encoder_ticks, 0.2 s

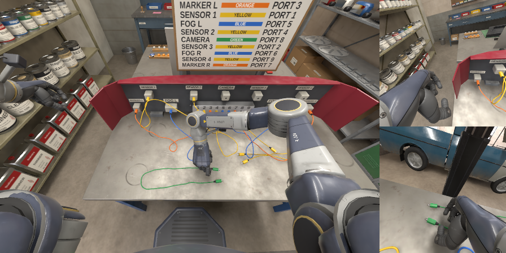R joints 11 77 -112 72 -66 96 77, 340 -97 835, -7 -37 -93, -98 18 0, 15, tips 17 25 106, 17 68 107, 6 43 74, -10 40 66, -21 39 59. L joints 84 73 -53 97 -109 85 -142, 473 447 1104, 19 -33 -93, -87 -50 0, 15, tips 18 -26 106, 17 -69 107, 6 -44 74, -10 -41 66, -22 -40 59. Torso joints 582. Base. Head 0 52. Camera 108 2 1436, 61 0 -79, 0 -100 0
2173,2929,775,2863,1302,3136,2921,15,17,25,106,17,68,107,6,43,74,-10,40,66,-21,39,59,3008,2880,1447,3153,804,3018,433,15,18,-26,106,17,-69,107,6,-44,74,-10,-41,66,-22,-40,59,582,0,0,2048,2047,2640

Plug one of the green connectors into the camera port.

2188,2907,748,2859,1276,3120,2889,16,17,25,106,17,69,108,6,43,74,-10,40,65,-22,39,59,3008,2880,1447,3153,804,3018,433,15,18,-26,106,17,-69,108,6,-44,74,-10,-41,66,-21,-40,59,582,0,0,2048,2045,2639
